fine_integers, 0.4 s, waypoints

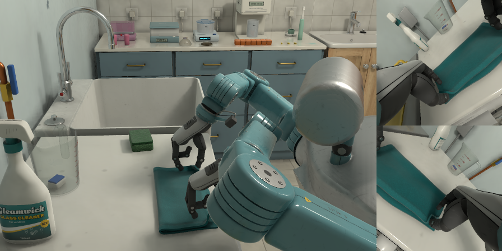R 472 -263 30, -8 0 -100, 100 5 -8, 17, tips 15 24 124, 15 70 126, 7 43 74. L 451 -49 31, 1 0 -100, -100 -5 -1, 17, tips 15 -24 124, 15 -70 126, 6 -44 74. Camera 537 678 567, -6 -91 -41, -100 6 0
47170,-26307,2975,-21218,-22351,949,1722,1496,2427,12422,1504,6953,12571,664,4344,7361,45057,-4913,3100,-22754,21547,-48,1743,1493,-2427,12410,1497,-6968,12554,643,-4372,7421

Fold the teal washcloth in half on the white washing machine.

44301,-26530,5313,-21222,-22364,941,1748,1511,2458,12374,1481,6987,12570,656,4361,7327,43155,-5029,5858,-22778,21588,73,1827,1484,-2448,12409,1490,-6930,12553,628,-4352,7317
